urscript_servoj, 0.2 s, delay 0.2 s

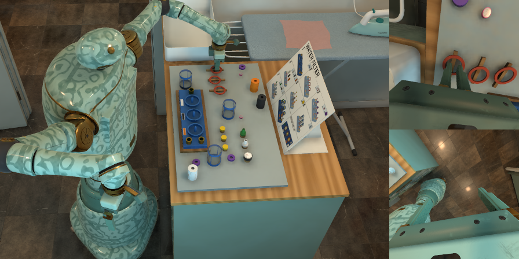R joints 27 129 -10 112 164 -109 46, 306 -456 1232, 1 0 -100, 0 -100 0, 110. L joints 110 89 -122 92 114 -86 48, 363 569 926, -1 1 -100, 34 -94 -1, 13. Torso joints 353. Base. Camera 673 -1069 2427, -15 62 -77, 96 27 3
servoj([0.4709, 2.2504, -0.1659, 1.9470, 2.8603, -1.9013, 0.8022]) # right
rq_move(0) # right
servoj([1.9233, 1.5611, -2.1303, 1.6132, 1.9909, -1.5042, 0.8422]) # left
rq_move(226) # left
set_torso([0.353])
set_base([0.000, 0.000, 0.0000])

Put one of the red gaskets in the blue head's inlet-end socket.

servoj([1.8971, 1.5537, -2.1437, 1.6038, 1.9750, -1.4538, 0.8207]) # left
set_base([0.000, 0.000, -0.0001])
